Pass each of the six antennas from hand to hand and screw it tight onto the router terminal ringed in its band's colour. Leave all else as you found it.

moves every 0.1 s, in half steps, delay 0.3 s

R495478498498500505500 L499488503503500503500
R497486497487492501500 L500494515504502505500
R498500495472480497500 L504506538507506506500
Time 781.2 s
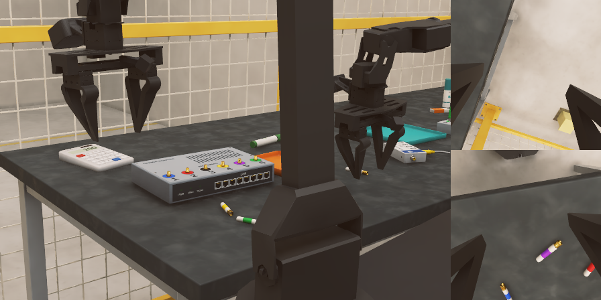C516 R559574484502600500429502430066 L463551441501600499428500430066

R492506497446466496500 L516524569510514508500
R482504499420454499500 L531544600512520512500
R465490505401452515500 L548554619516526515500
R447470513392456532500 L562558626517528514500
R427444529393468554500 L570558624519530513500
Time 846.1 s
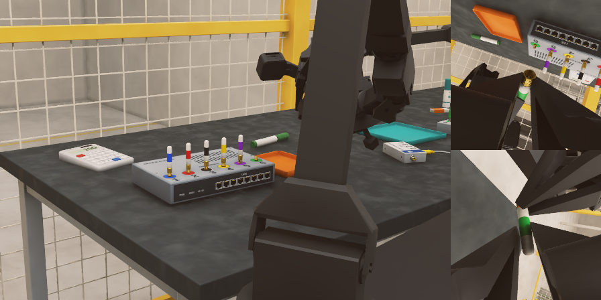C516 R537555498484544412517413453007 L543560493470549582408509461008

hold
L504466505508502498532
hold
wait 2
L506464495
L509458481505500498500
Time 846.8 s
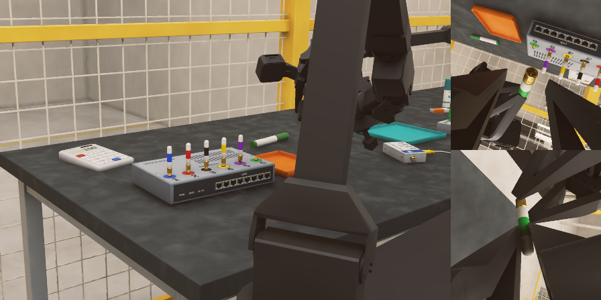C516 R537556497484544412517413453007 L543560493470548582408509461040

R497468508501500506500 L511450466505498498526
R499442522503500512500 L514448458
R488440552521504521500 L513452461
R464462589552514536500
R441478622581520551500
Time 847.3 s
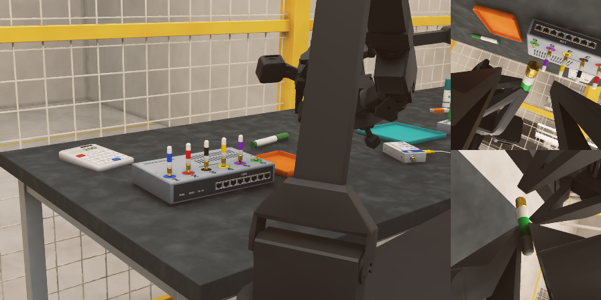C516 R537556497484545412517413453007 L544557489470548582408509461066

R427486639597522559500
R426476646603518561500
R429456652603512561500
R436466635590508553500
R447504601566504538500
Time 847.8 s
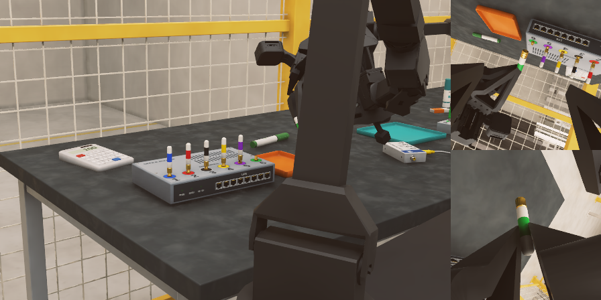C516 R529561516466571439526445421007 L546556486470548582409509461066

R460532562541502523500
R473540532
R485540516
R492518506
hold
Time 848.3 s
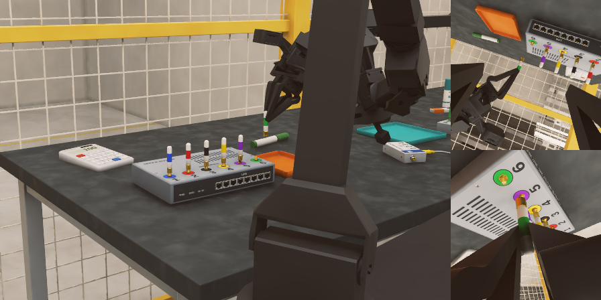C516 R518565537444580480530497405007 L546556486470548582409509461066

R495490502
hold
hold
R490482502501500506500
R485478500502502508500
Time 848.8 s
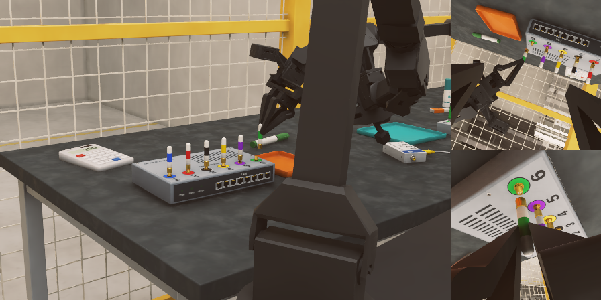C516 R517571538444580481530499405007 L546556486470548582409509461066

R480480500
R478480499
R481480498
hold
hold
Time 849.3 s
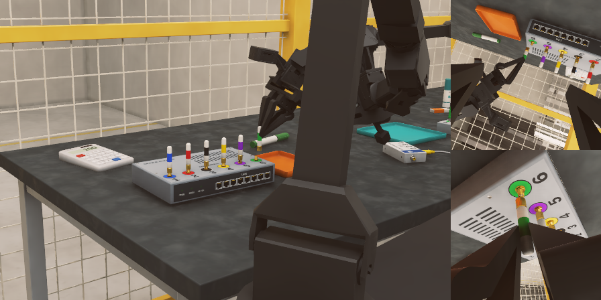C516 R517572538443580482530499404007 L546556486470548582409509461066

hold
R494482496500498504500
R498486495499498503500
R498492495
R496494495
R497500497
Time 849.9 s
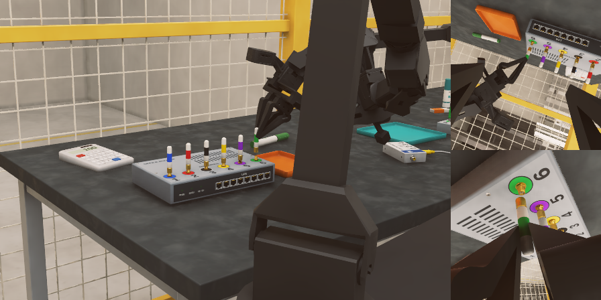C516 R516573538443580482530500405007 L546556486470548582409509461066

R497504497
R499500498499500503500
R501494497500504500500
R498474501499526503500
R498458501502552504500
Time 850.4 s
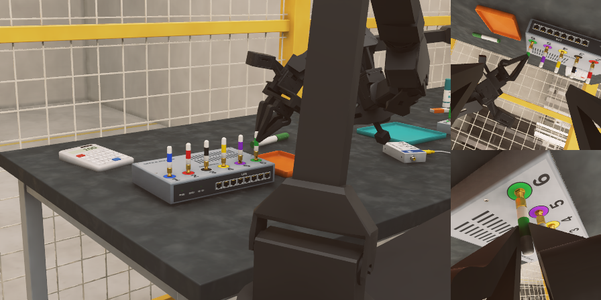C516 R516575538443580481530499405007 L546556486470548582409509461066

R498470501503572501500
R499484503504578500500
R499488503504576500500
R499486503504570500500
R498486501504550500500
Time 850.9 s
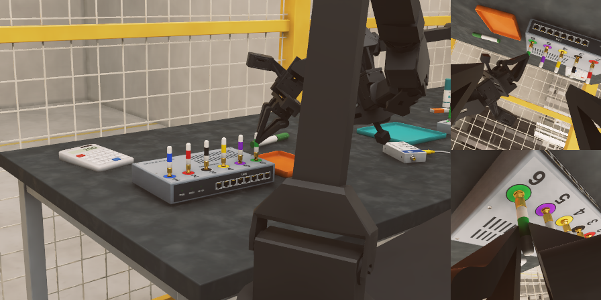C516 R516576538443582505488497401007 L546556486470548582409509461066

R496480502505526502500
R489452501504508509500
R483426501503500516500
R481418502
hold
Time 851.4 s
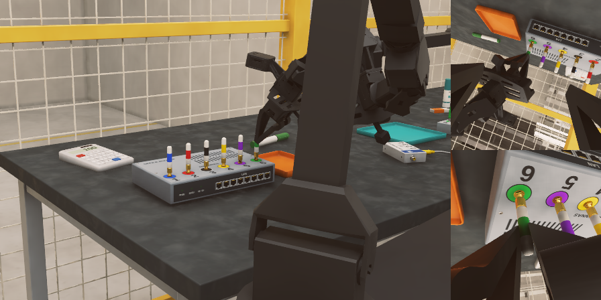C516 R516576538447582521461499408007 L545556486470548582409509461066

hold
hold
R486440502501500513500 L476490511495498502464
R490454502500500509517 L450508521484494507500
R490458502 L409524533467490509500
R493456503 L380540540455488507500
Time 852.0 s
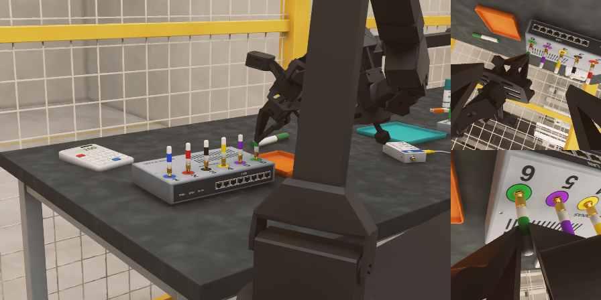C516 R516576538447582521462499408007 L545556486470548582409509461066

R500436500 L358540541446492503500
R512412497502496508506 L348536539447496496500
R531380495500478504500 L347526541454506486500
R544362495499456503500 L348518548465512476500
R532406503497428503500 L351502553479520474500
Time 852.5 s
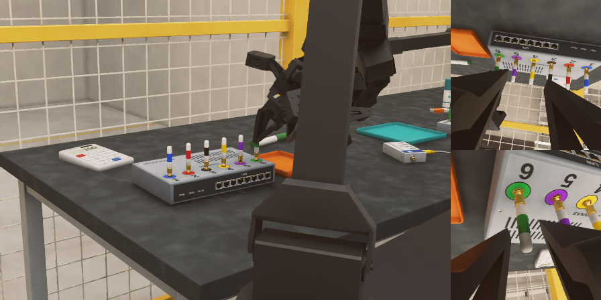C516 R517575538447582521462499407030 L522565491462570560410485460030

R514470516495418509500 L349488558495522474500
R497514521494436511500 L349470558510524478500
R489520518 L354464556520522482500
R489514505494490507500 L390484544520514486500
R491508491 L435510530
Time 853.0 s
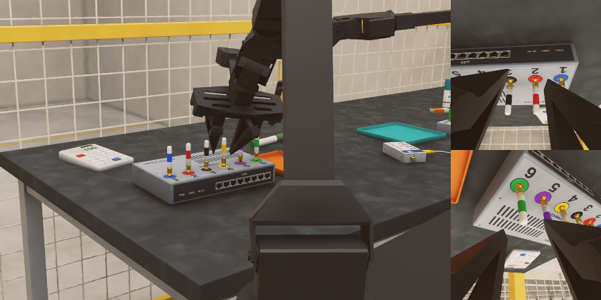C516 R522567537446584498505501400030 L494570498478585548403488478030

L478514519
hold
L503490512
R495484498
R493484499500500504492 L500488509504500500492
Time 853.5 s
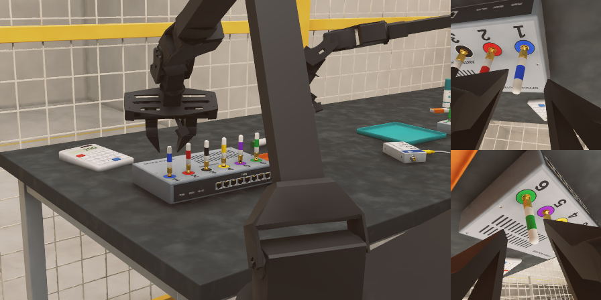C516 R521571539444582491513498401030 L476572504489582555401496485030

R487486500501500506500 L499490516
R478490501 L494494525505500502500
R466502498 L494504536
R459512497502500508500 L497516541
R464518492 L499520542508502503500
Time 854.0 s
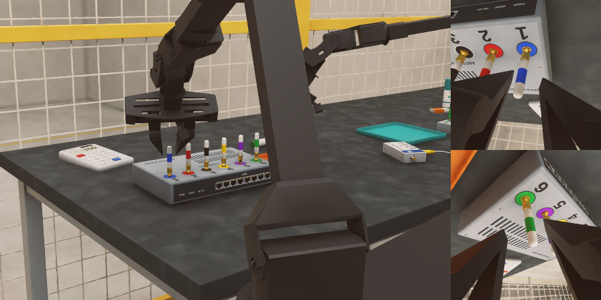C516 R521572539444583491513498401030 L476573504489582556401497485022

R470514492 L501516537
R475500494 L501506530
R478490495501500506478 L498496525505500502478
R481484498
R485480500
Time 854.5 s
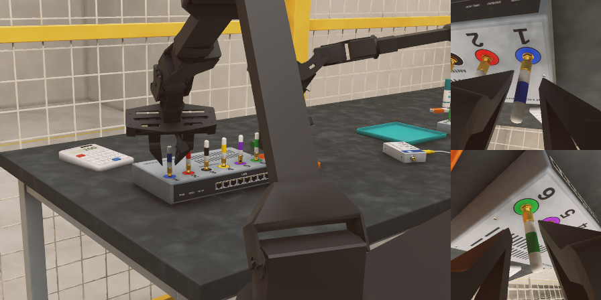C516 R516579538444582491513499401022 L476580509489582556401496486022

hold
R490478498 L503480512
R496464491500502509500 L510472502507502501500
R504452480501504511500 L519462489510504502500
R514452467501504511500 L528460474
R524454452500504509500 L536462464507506501500
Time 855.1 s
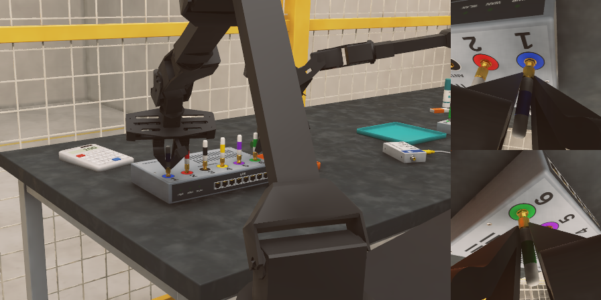C516 R515580538444582491513499401008 L475581510488582556401496485008

R530456440 L537464457
R533456432501502506500 L537466452507504501500
R537458426 L541468446505504502500
R539460418501500506500 L542468443505504502500
R543460412501500506500 L544468438505504502500
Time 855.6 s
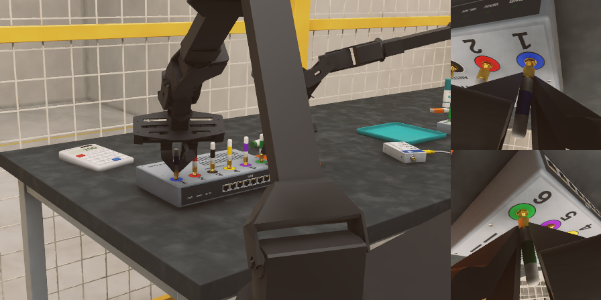C516 R520580534442582494509498400008 L481581504490581558401496488008

R543462408 L543470436505504502500
R545462402501498506500 L544472433507504501500
R547464401501496506500 L545474435507504501500
R553466405501498506500 L552474441506504499500
R564468414 L561478450504504500500
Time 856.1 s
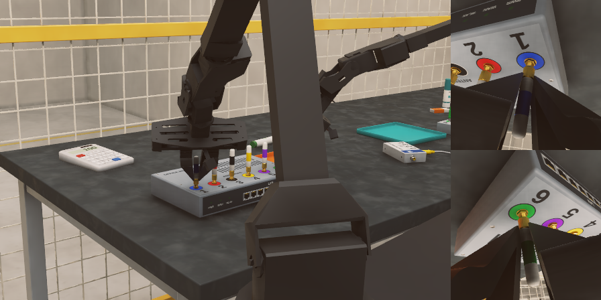C516 R528580522443582496504498400008 L491581491492582557400496492008

R571470439500496504500 L571484476504504498500
R577470467500496504500 L580490501502506499500
R573472497500500504500 L584490525503508501500
R571472520 L588490539503510501500
R563474533502502504500 L588490548
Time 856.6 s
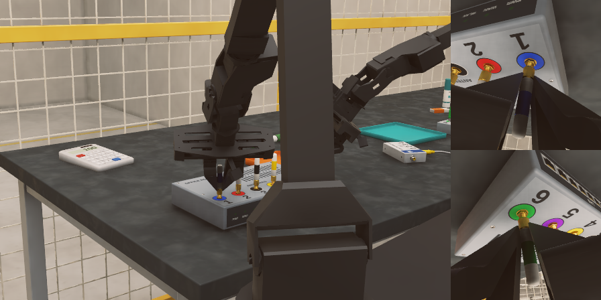C516 R540580510443582497502498400008 L501581481493582557400497493008

R560474541502504505500 L587490550503512501500
R555474543502506505500 L583492548503512501500
R551476545500506504500 L583492546504514500500
R543476542500506504500 L576492542
R538476540500506504500 L572492537504512500500
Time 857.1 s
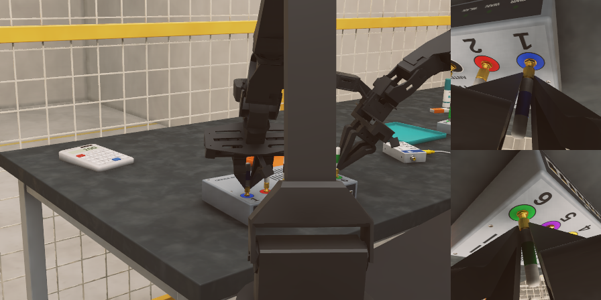C516 R555581514443582498501499400008 L514581488495582557400497495008

R526476532 L561492527
R513476525500506504500
hold
hold
hold
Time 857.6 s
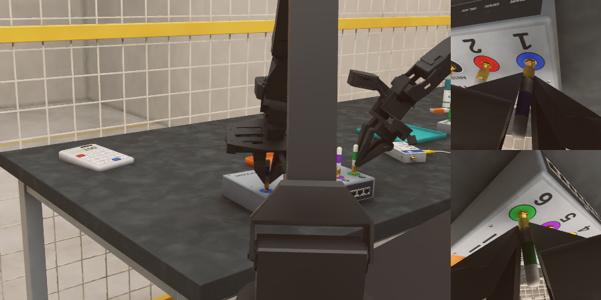C516 R562581518443582499500499400008 L520581493496582558400497497008

R494484505499514503516 L520490511502516499516
R490488498500522500500 L508486512504524500500
R496470491501520502500 L495464504506522499500
R509446485503506503512 L489438496506504495512
R531418495502500505500 L492404486503482483500
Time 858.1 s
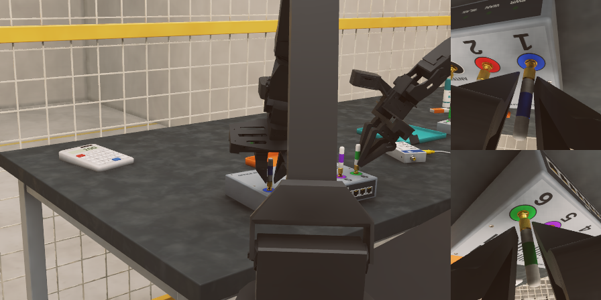C516 R563581520444583503491497400024 L523582493500582557400495506024

R552390512501502506500 L496376482501462473500
R579386528500506504500 L498376486492438459500
R598392541501510502500 L498382496488420450500
R613400549502512499500 L499392498485408448500
R617408554501512497500 L498398496483404448500
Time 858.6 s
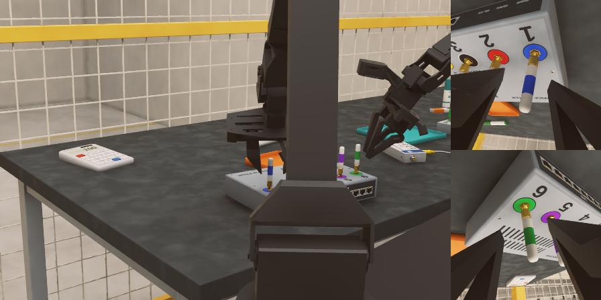C516 R568572519445583506488500401036 L521573490503584555400505497036

R604414560500514496500 L498412495480402452500
R574422570498516495500 L500428496479400455500
R508450575498516492500 L499442498479396459500
R443482577498516492500 L498458501478392462500
R389506575498514495500 L500476504475384465500
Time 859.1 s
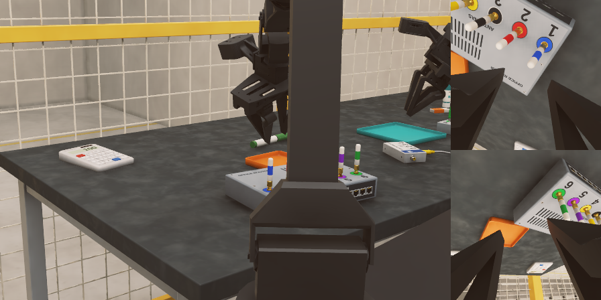C516 R589555529449585511481502402036 L521559487502591541434532432036

R373524574498512496500 L501490511476378467500
R387526565 L502510519476374471500
R412520553499506503500 L503528525476372476500
R443506533 L503544530476370482500
R465494516500502504500 L503550530478372486500
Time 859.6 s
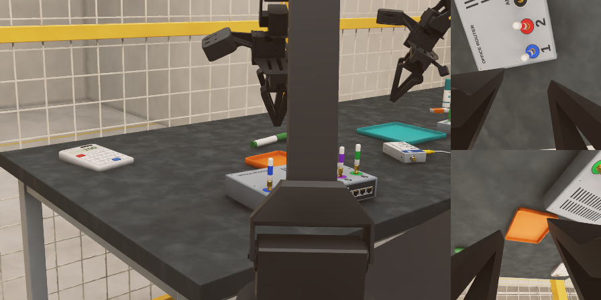C516 R576557545457589515471503404036 L521556487500598522528521406036

L503544525483392492500
L502532519488418497500
L501514513493452499500
hold
hold
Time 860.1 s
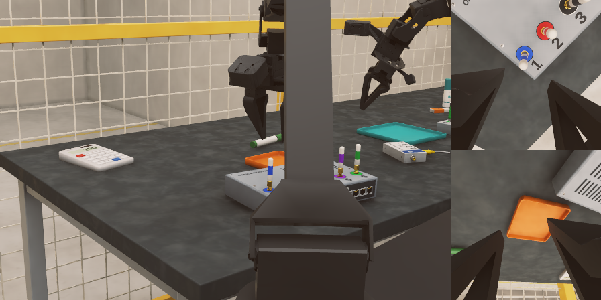C516 R570560549458589516469502405036 L520567491498600505590504456036

L502486508504498500500
hold
hold
L501498506504500500485
L500512504504500498500
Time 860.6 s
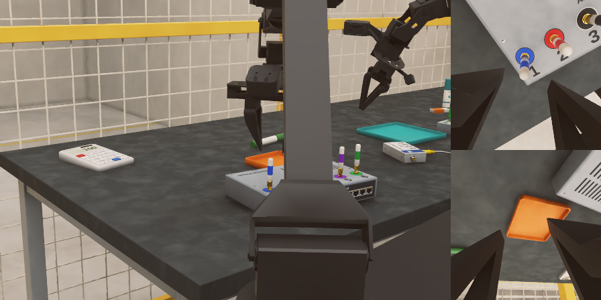C516 R570560549458589516469502405036 L520569492498600501595502470036

L499532503
L499544503
L497542503
L497530503
L496516502
